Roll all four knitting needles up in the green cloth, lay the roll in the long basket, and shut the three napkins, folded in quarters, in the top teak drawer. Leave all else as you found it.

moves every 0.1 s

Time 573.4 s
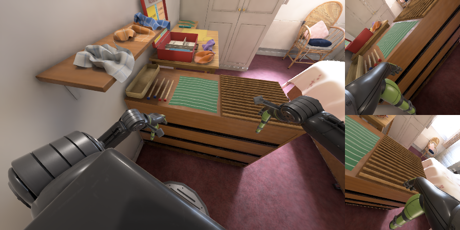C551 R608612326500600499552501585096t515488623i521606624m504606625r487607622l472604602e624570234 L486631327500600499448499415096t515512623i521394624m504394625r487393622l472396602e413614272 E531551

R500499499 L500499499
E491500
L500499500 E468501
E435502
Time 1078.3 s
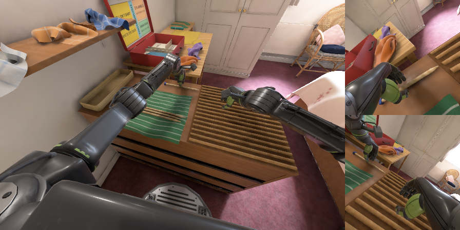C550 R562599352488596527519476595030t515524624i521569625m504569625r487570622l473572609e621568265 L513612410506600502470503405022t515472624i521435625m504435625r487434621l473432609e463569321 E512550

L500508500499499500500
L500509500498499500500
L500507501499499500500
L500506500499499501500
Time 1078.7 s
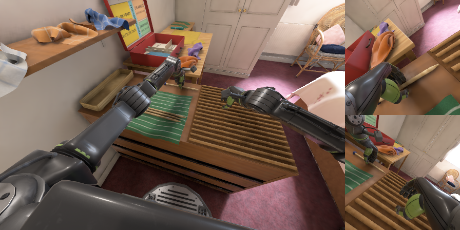C550 R562599352488596527519476595030t515524624i521569625m504569625r487570622l473572609e621568265 L513616410506600499472501404022t515472624i521435625m504435625r487434621l473432609e467567320 E512550

L499505499
hold
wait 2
Lm500500501
Lt500496500i500504500m500504500r500505500l500505500
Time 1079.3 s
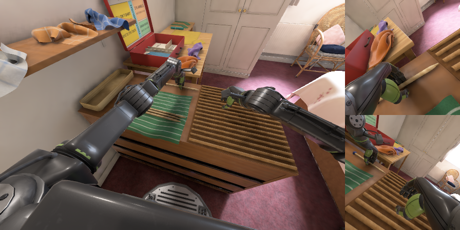C550 R562599352488596527519476595030t515524624i521569625m504569625r487570622l473572609e621568265 L514617410505600499472500404022t515472624i521435625m504435625r487434621l473432609e469566320 E512550

hold
Li500504500m500505500r500505500l500505500
Lt500497500i500504500m500504500r500505500l500505500
L499500499t500497500i500504500m500504500r500505500l500506500
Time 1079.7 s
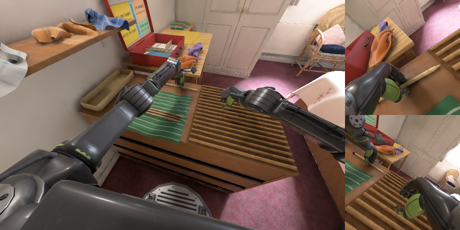C550 R562599352488596527519476595030t515524624i521569625m504569625r487570622l473572609e621568265 L513617410505600499472500404013t515468624i521440625m504440625r487440622l473439610e469566320 E512550

Lt500496500i500505500m500504500r500505500l500506500
Lt499500500i500505500m500504500r500503500l500506500
Li500505500m500502500r500499500
Lt500496499i500501499m501500500r500501499
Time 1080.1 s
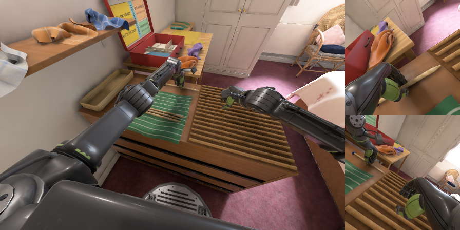C550 R562599352488596527519476595030t515524624i521569625m504569625r487570622l473572609e621568265 L514617410505600499472500404009t515468625i521444626m504443625r487444622l472446610e469566320 E512550

Lt501491498i500502499
Lt501486496i500504498m500501499
Li500505498m500502499r501501500
Li500506498m500503499
Lr501502499
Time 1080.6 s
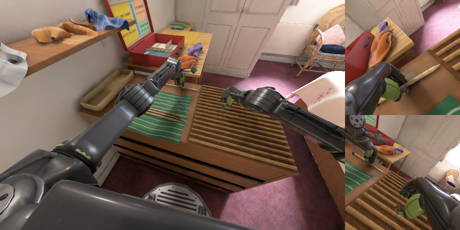C550 R562599352488596527519476595030t515524624i521569625m504569625r487570622l473572609e621568265 L514617410505600499472500404007t515466624i521444625m504443625r488443621l473447610e469566320 E512550

hold
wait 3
L498497498
L498495497
L498492497
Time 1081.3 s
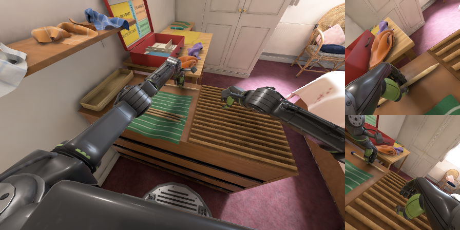C550 R562599352488596527519476595030t515524624i521569625m504569625r487570622l473572609e621568265 L513617410505600498472500404007t516466624i521444626m504443625r488444621l473447610e468567320 E512550

L498490496
L497489497
L497490497e491499501
L498491497
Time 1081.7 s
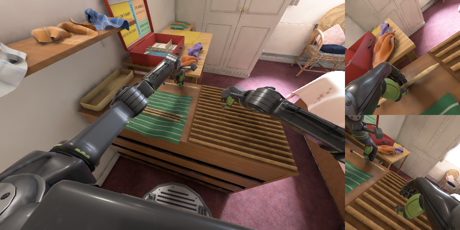C550 R562599352488596527519476595030t515524624i521569625m504569625r487570622l473572609e621568265 L512613409504600499472500404007t516466624i521444626m504443625r488444621l473447610e464568321 E512550

L498493497
hold
Lt501489497i499507497r499500500
hold
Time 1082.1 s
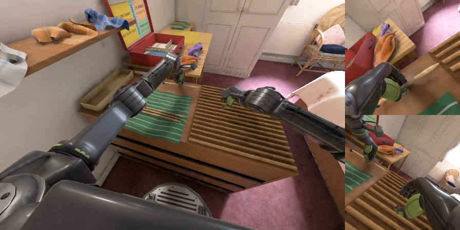C550 R562599352488596527519476595030t515524624i521569625m504569625r487570622l473572609e621568265 L512612409505600499472500404007t516466624i521444625m504443625r487444621l473447610e463568321 E512550

L499498499
hold
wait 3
L499498498
hold
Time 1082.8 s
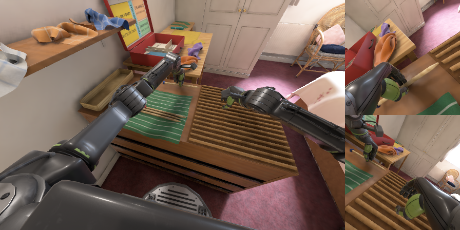C550 R562599352488596527519476595030t515524624i521569625m504569625r487570622l473572609e621568265 L512611408505600499472500404007t516466624i521443625m504443625r487444621l473447610e462568321 E512550

hold
hold
L497496497
L496493494
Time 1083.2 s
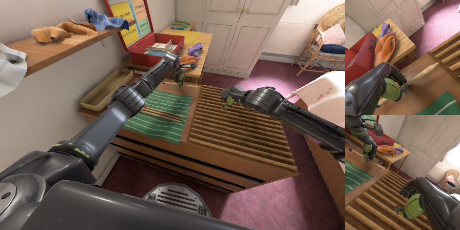C550 R562599352488596527519476595030t515524624i521569625m504569625r487570622l473572609e621568265 L512611408505600499472500404007t516466624i521443625m504443625r487444621l473447610e461568321 E512550

L494492491
L493492489
L492492488
L492493486
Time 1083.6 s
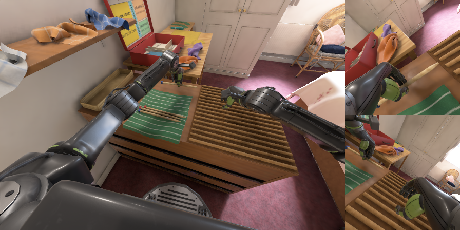C550 R562599352488596527519476595030t515524624i521569625m504569625r487570622l473572609e621568265 L509608403505600499472500404007t516466624i521443625m504443625r487444621l473447610e454572321 E512550

L490495483
L488496480
L486497475500501501500
L484497470500502502500
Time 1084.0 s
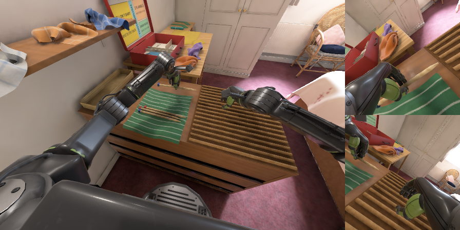C550 R562599352488596527519476595030t515524624i521569625m504569625r487570622l473572609e621568265 L504606394504600500471501404007t516466624i521443625m504443625r487444621l473447610e444578319 E512550

L482497466500502502500e468512492
L480497463500502502500e466510491
L480498462
L480499463499502501500
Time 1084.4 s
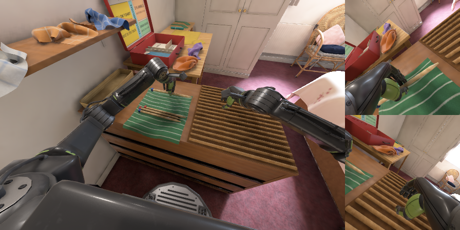C550 R562599352488596527519476595030t515524624i521569625m504569625r487570622l473572609e621568265 L496606378502600500469501405007t516466624i521443625m504443625r487444621l473447610e430584315 E512550

L481499464499502501500
L482499465500501501500
L483500466m500504498r501501500
L483501466
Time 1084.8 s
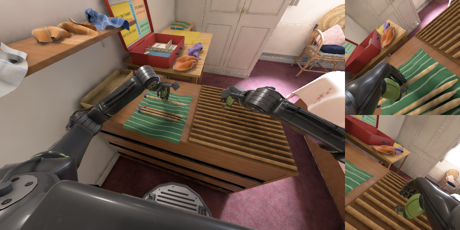C550 R562599352488596527519476595030t515524624i521569625m504569625r487570622l473572609e621568265 L488606363501600501468501405007t516466624i521443625m504443625r488444621l473447610e418588309 E512550

L482502464
L481503463
L482504464499500501500
L483505465
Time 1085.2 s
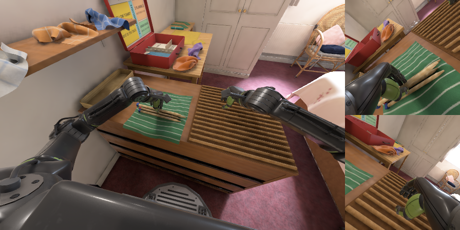C550 R562599352488596527519476595030t515524624i521569625m504569625r487570622l473572609e621568265 L481607347500600501468501405007t516466624i520443625m504443625r488444621l473447610e408590302 E512550

L485506469e477498484
L487506474
L490506480
L493506486
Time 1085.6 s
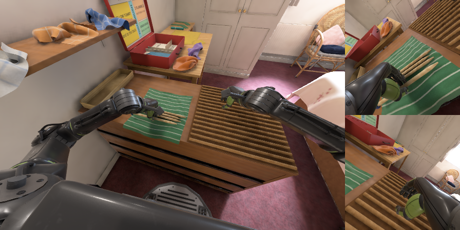C550 R562599352488596527519476595030t515524624i521569625m504569625r487570622l473572609e621568265 L476610338500600500468500405007t516466624i520443625m504443625r488444621l473447610e399590295 E512550

L497506492
L499507496
L499508497
L499508497
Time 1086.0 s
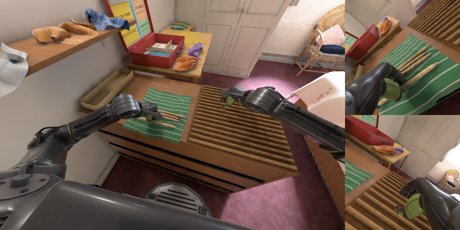C550 R562599352488596527519476595030t515524624i521569625m504569625r487570622l473572609e621568265 L475614335500600500468500405007t516466624i520443625m504443625r488444621l473447610e397590292 E512550

L499507498
L500505499
hold
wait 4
L501499499
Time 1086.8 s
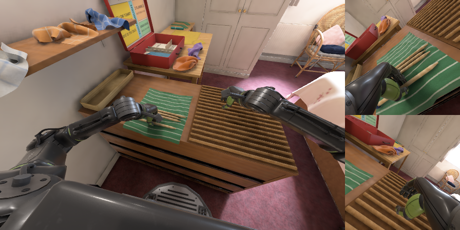C550 R562599352488596527519476595030t515524624i521569625m504569625r487570622l473572609e621568265 L475616335500600500468500405007t516466624i520443625m504443625r488444621l473447610e397591291 E512550

hold
hold
hold
Lt500495499i500504499m500502499
Lt500499500i500501500m500501500
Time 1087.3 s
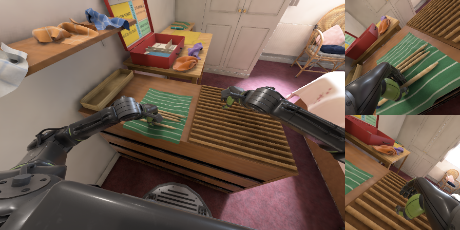C550 R562599352488596527519476595030t515524624i521569625m504569625r487570622l473572609e621568265 L475616335500600500468500405008t516466625i521443625m504443625r488444621l473447610e397591291 E512550

Lt500502500i500498500m500498500r500498500l500498500
Li500498500m500497500r500497500l500497500
Li500498500
Li500498500m500498500r500497500l500494500
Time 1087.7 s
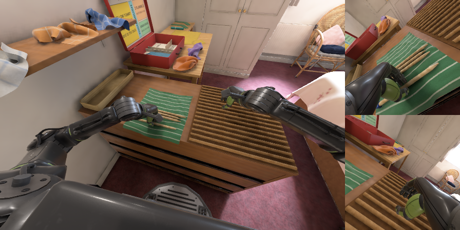C550 R562599352488596527519476595030t515524624i521569625m504569625r487570622l473572609e621568265 L475616335500600500468500405012t516468624i521441626m504441625r488441621l473444610e397591291 E512550

Lt500503500i500495500m500495500r500494500l500493500
Ll500494500
Lt499502500l500493500
hold
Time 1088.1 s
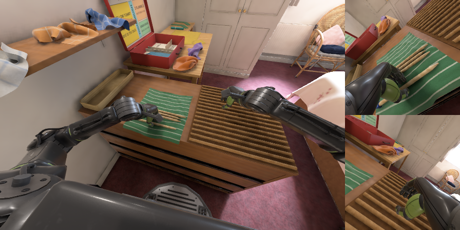C550 R562599352488596527519476595030t515524624i521569625m504569625r487570622l473572609e621568265 L475616335500600500468500405019t515470624i521436626m504436625r488436621l472435610e397591291 E512550

hold
hold
L498495500501500499500t500501500i500498500m500498500r500498500l500499500
L495490501501501498500t500503500i500497500m500497500r500497500l500498500
L494487501501501497500
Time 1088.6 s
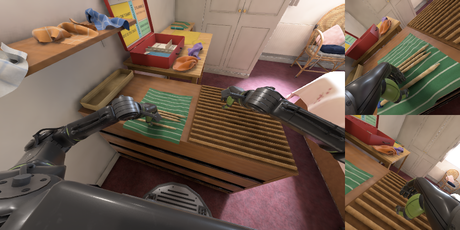C550 R562599352488596527519476595030t515524624i521569625m504569625r487570622l473572609e621568265 L474614335501600501467501405022t515472624i521434626m504434625r488434621l472432610e396590291 E512550

L493486501502500497500t500503500i500498500m500498500r500497500l500497500
L493486501502500497500
L493486501502501497500t500502500i500498500m500498500r500498500l500497500
L494487500502501498500
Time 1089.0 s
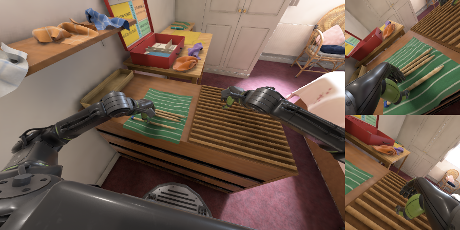C550 R562599352488596527519476595030t515524624i521569625m504569625r487570622l473572609e621568265 L472609336505600503467505406027t515474624i521433626m504432625r488431621l472429610e392587289 E512550

L495490500501500498500
L498494500501500499500
hold
hold
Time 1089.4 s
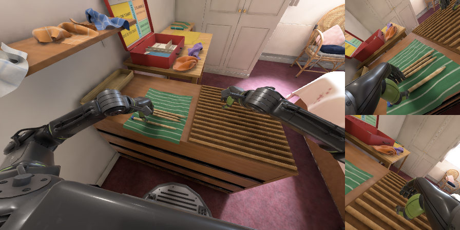C550 R563599352488596527519476595030t515524624i521569625m504569625r487570622l473572609e621568265 L471606337507600505467507406029t515475624i521431626m504431625r488431621l472428610e390585288 E512550

L500500500
hold
Re500498499 Le499497498
R500500499e500496499 Le499494496
Re500494498 Le498492495
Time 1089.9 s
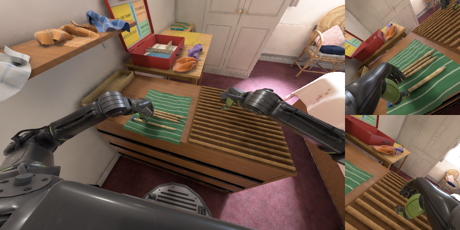C550 R565603352488596527520476595030t515524624i521569625m504569625r487570622l473572609e623571264 L473610337507600505466507406029t515475624i521431626m504431625r488431621l472428610e392588288 E512550

Re499494498 Le498491495
Re499493498 L500500499e498490494
Re499491498 Le498489493
R500499500e499489498 Le499488493
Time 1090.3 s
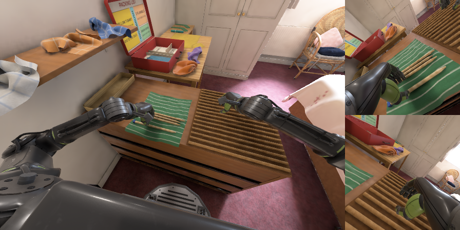C550 R560609353488596527520476595030t515524624i521569625m504569625r487570622l473572609e617574263 L468616338507600505465507406029t515475624i521431626m504431625r488431621l472428610e386590287 E512550

Re498489498 Le499487493
Re498489498 L500500500e499486493
Re498489497 Le499486493
Re498489497 Le500486493
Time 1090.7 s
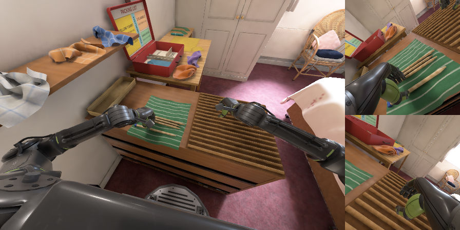C550 R565615354488596527520476595030t515524624i521569625m504569625r487570622l473572609e621575264 L472623339507600505466507406029t515475624i521431626m504431625r488431621l472428610e390590285 E512550

Re498489498 Le500486493
Re498489498 Le500486494
Re497490498 Le501487494
Re497489498 Le501486494
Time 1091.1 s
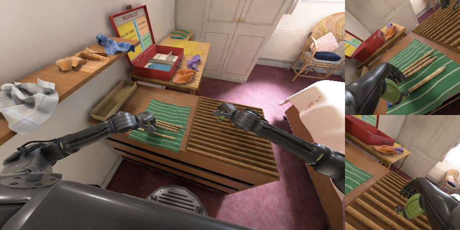C550 R563622351488596527521476595030t515524624i521569625m504569625r487570622l473572609e618577260 L471630337507600505465507407029t515475624i521431626m504431625r488431621l472428610e388591281 E512550

Re497489498 L500498499e501486494
Re497490499 Le501488495
Re498492499 Le501491496
R500498499e498494499 L500499499e501493497
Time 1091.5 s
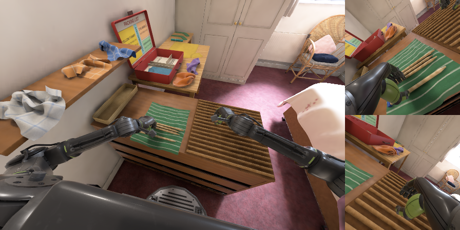C550 R563632352488596527520476595030t515524624i521569625m504569625r487570622l473572609e617583260 L471640337507600505465507406029t515475624i521431626m504431625r488431621l472428610e389596279 E512550

Re499496499 Le501495498
hold
hold
hold
hold
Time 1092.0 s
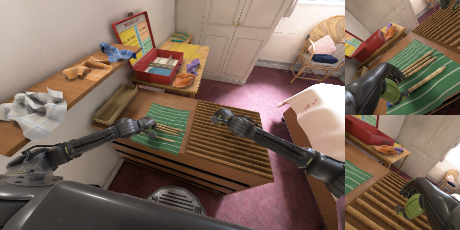C550 R563634352488596527520476595030t515524624i521569625m504569625r487570622l473572609e617584260 L471642337507600505465507406029t515475624i521431626m504431625r488431621l472428610e389596278 E512550

hold
Le505510493
Le510520485
Le515526481
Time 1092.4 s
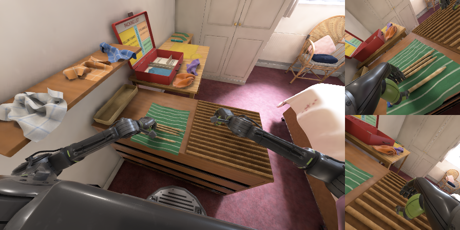C550 R563634352488596527521476595030t515524624i521569625m504569625r487570622l473572609e617584260 L471642337507600505465507406029t515475624i521431626m504431625r488431621l472428610e391601275 E512550

Le518527480
Le521528480
Le524527480
Le527526480
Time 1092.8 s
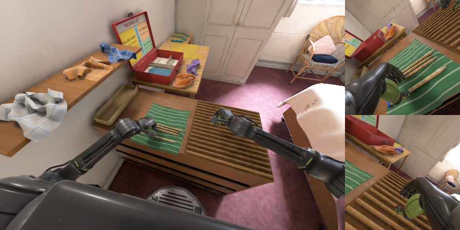C550 R563634352488596527521476595030t515524624i521569625m504569625r487570622l473572609e617584260 L471642337508600504465507406029t515475624i521431626m504431625r488431621l472428610e400612266 E512550

Le530525480
Le533524481
Le531520484
hold
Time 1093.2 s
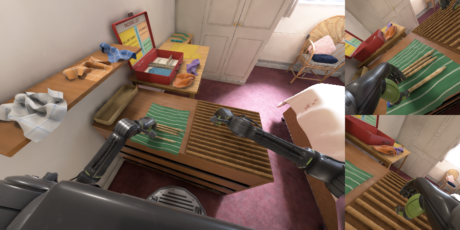C550 R563634352488596527521476595030t515524624i521569625m504569625r487570622l473572609e616584260 L471642337508600504465507406029t515475624i521431626m504431625r488431621l472428610e413622258 E512550

hold
L499499500
hold
hold
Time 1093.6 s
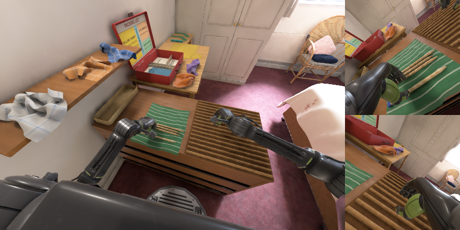C550 R563634352488596527521476595030t515524624i521569625m504569625r487570622l473572609e616584260 L471642338507600505465507406029t515475624i521431626m504431625r488431621l472428610e414623258 E512550

R490499494501500500500t500498500i500501500m500502500r500501500l500502500 L497498497502500499500t500502500i500498500m500498500r500498500l500499500
R480499488502500499500t500497500i500503500m500504500r500503500l500503500 L494497496503500498500t500504500i500496500m500496500r500496500l500497500
R471499483503500499500m500503500l500503500 L492497494504501497500
R467499481503500499500t500497500i500504500m500503500r500503500l500503500 L491496494505501497500t500504500i500497500m500497500r500497500l500496500
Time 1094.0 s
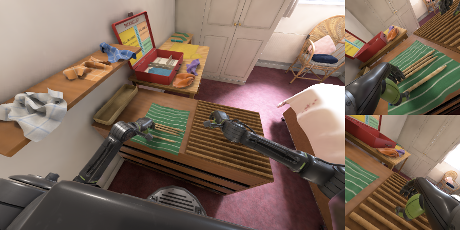C550 R553634347489595530520472594036t515522624i521572625m504573625r487573622l472575609e614587261 L468641336511599509465513407036t514479624i521427626m504427625r488427621l472425610e411622254 E512550

R464500480503501499500r500502500 L490496493505501497500i500498500
R461500479503501499500t501496500i500503500m500503500r500503500l500503500e482518508 L489496492505500497500t501503500i500497500m500497500r500497500l500497500
R459500477504500499500e480518509 L489496492506500496500
R460500477504500498500t500496500i500503500m500503500r500503500l500503500e477519509 L490496492506501496500t500503500i500497500m500497500r500497500l500497500
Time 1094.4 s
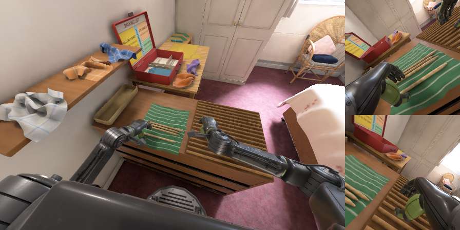C550 R537634338491593535521467592043t515518624i521576625m504576625r487576622l472578609e607595264 L464639333516597518465522409043t515482624i521424626m504424625r488424621l472422610e406620245 E512550

R461501477504500498500t500498500e474521508 L490497492506501497500
R462501478504501499500t500497500i500503500m500503500r500503500l500503500e472520507 L490498492506501497500t500503500i500497500m500497500r500497500l500497500
R465500480504501499500e472519507 L491498492506501496500
R467501482504500498500t500498500i500502500m500502500r500503500l500503500e472517505 L492498493506501496500t500503500i500498500m500498500r500497500l500498500
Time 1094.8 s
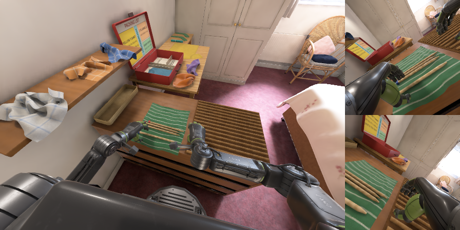C550 R521635329494591541521461590049t515515624i521579625m504579626r487579622l472581609e595604267 L460639331521594526465532412049t515485624i521421626m504421625r488421621l472418610e401615235 E512550

R470503482505500498500e473516503 L493500493506500497500t500502500
R472503483505501499500t500498500i500502500m500502500r500502500l500502500e473515502 L493501493507500497500t500502500i500498500m500498500l500498500
R473505484505501499500e472515501 L494504492507500496500r500499500
R473507484506501498500t500498500i500502500m500502500r500501500l500501500e472514499 L493505493507501496500t500502500i500498500m500498500r500498500
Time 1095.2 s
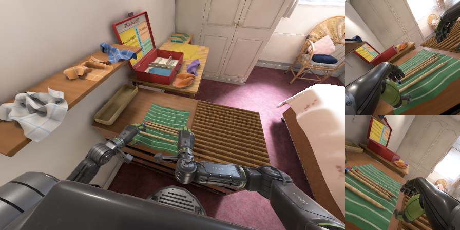C550 R509636322496587548521453586053t515513624i521581625m504581625r487581622l472584609e583611268 L457640328527590535467543416053t515487624i521419626m504419625r488419621l472416610e399611226 E512550

R473510484506501498500e471514497 L494506493507501496500r500499500
R474510484506501498500t500498500m500501500r500502500l500501500e471513496 L494506492508500497500t500502500i500498500m500499500r500498500l500499500
R476511485506501498500i500501500m500501500 L495506492508500497500r500499500
R478510486506501498500t500498500i500502500m500502500r500502500l500502500e474514489 L495507493507500497500m500498500r500498500l501498500
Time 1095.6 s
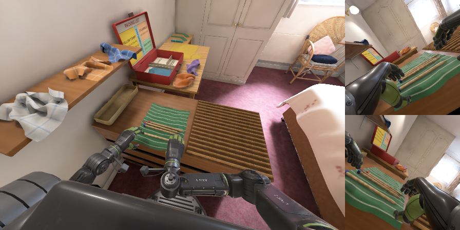C550 R497641316500582557521445581056t515511624i521582625m504582625r487583622l472585609e571617266 L454642325531584545469554422056t515489624i521417626m504418625r488417621l472415610e397606220 E512550

R480509488505501499500e477515483 L496506495506500497500t500501500i500499500
R482509489505501499500t500498500m500502500r500501500e479514480 L496506495505500497500t500502500i500498500l500499500
R486507492504500499500t500499500i500501500e483511483 L497505495504501498500r500499500
R489505494503500499500e487508487 L498503496503501498500i500499500
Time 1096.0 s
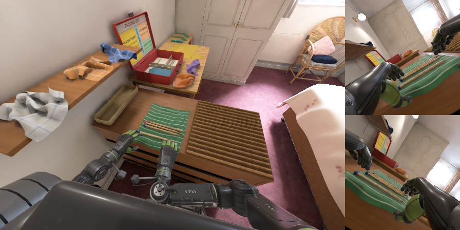C550 R491645310502579562520439577060t515509624i521584625m504584625r487584622l472586609e563623257 L454645321535579551471561426059t515491624i521416626m504416625r488415621l472414610e395603216 E512550

R495503497 L499501499502500499500
R499501499
hold
hold
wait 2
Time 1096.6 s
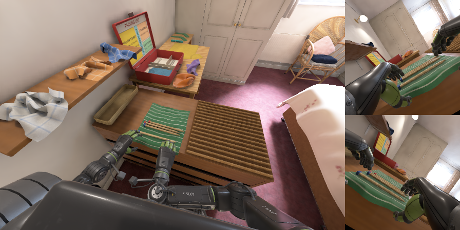C550 R490645309503578563520438576060t515509624i521584625m504584625r487584622l472586609e561624255 L453645321535578552471562427060t515491624i521416626m504416625r488415621l472414610e395602216 E512550

R502499501 L502500501
R502500502 L502500502
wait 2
R501499500
hold
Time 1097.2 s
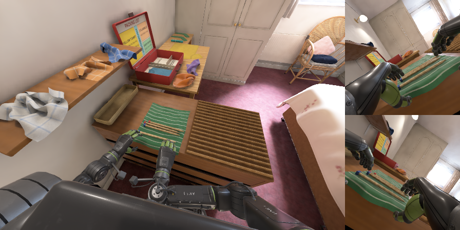C550 R490645309503578563520438576060t515509624i521584625m504585625r487584622l472586609e561624255 L454645321535578552471562427060t515491624i521416626m504416625r488415621l472414610e395603216 E512550

R501502501 L501502501
R501506502 L501506501
R502510502 L502510502
R502513502 L502513503
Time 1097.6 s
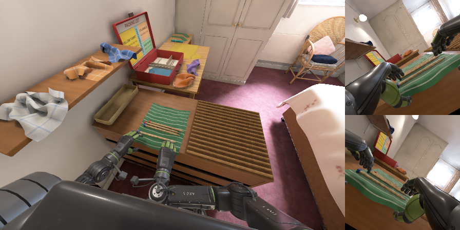C550 R490648310503578563520438576060t515509624i521584625m504585625r487584622l472586609e561624255 L454648322535578552471562427060t515491624i521416626m504416625r488415621l472414610e395604217 E512550

R502514503 L502514504
R502514504 L502514504
R502513504 L502512504
R502510504 L502510504
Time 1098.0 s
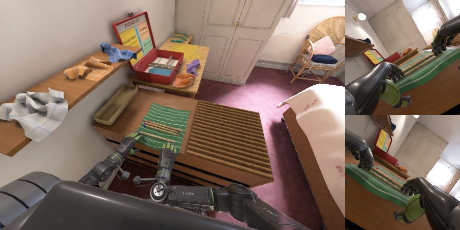C550 R490654313503578563520438576060t515509624i521584625m504585625r487584622l472586609e560624256 L453654325535578552471562427060t515491624i521416626m504416625r488415621l472414610e395606221 E512550

R502507506 L502506506
R504504509 L503504509
R505502512e502497507 L504503512
R506502514e502496509 L506502514
